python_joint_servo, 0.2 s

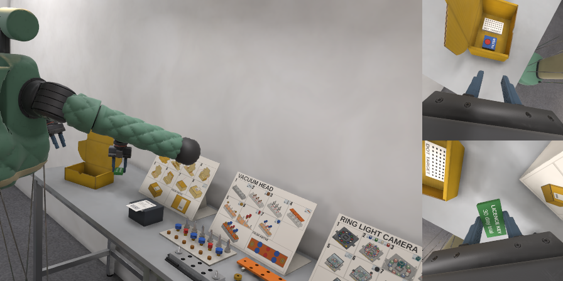R joints 63 49 -83 123 68 -88 41, 598 -158 987, 0 0 -100, 53 -85 0, 44. L joints 85 68 -108 118 101 -49 -50, 632 276 1016, 0 -50 -86, -100 1 0, 40. Torso joints 851. Base. Camera -1049 -1395 1704, 88 40 -25, 43 -89 11
right.servo_j([1.097, 0.854, -1.446, 2.147, 1.179, -1.542, 0.720])
right.gripper.move(0.044)
left.servo_j([1.483, 1.183, -1.877, 2.055, 1.767, -0.856, -0.881])
left.gripper.move(0.040)
torso.move(0.851)
base.move(0.000, 0.000, 0.000)

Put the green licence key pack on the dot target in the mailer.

right.servo_j([1.080, 0.766, -1.409, 2.085, 1.167, -1.577, 0.999])
right.gripper.move(0.040)
left.servo_j([1.484, 1.183, -1.877, 2.056, 1.767, -0.856, -0.880])
